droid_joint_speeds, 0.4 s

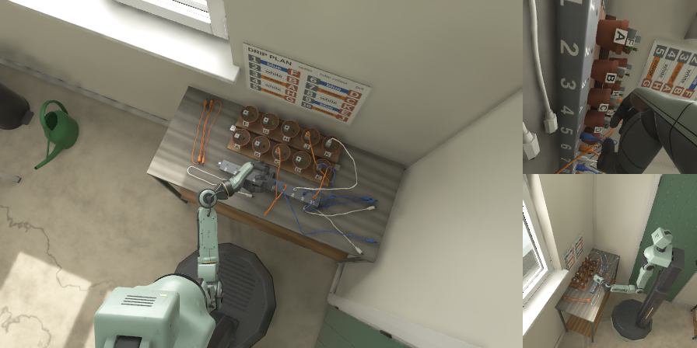R joints -24 -7 109 -72 -67 3, 554 -40 88, 22 -90 -38, 97 17 17, 12, tips 22 34 128, 23 78 130, 8 52 90, -13 48 80. Torso joints 594. Base. Camera 231 -148 1519, 22 10 -97, 38 -92 0

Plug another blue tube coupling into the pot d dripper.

[-0.01, 0.12, 0.02, -0.24, -0.26, 0.51, 0.89, 0.000, 0.000, 0.000, 0.000, 0.000, 0.000, 0.000, 0.000, 0.000, 0.000, 0.000, 0.000, 0.000, 0.000, 0.000, 0.000]
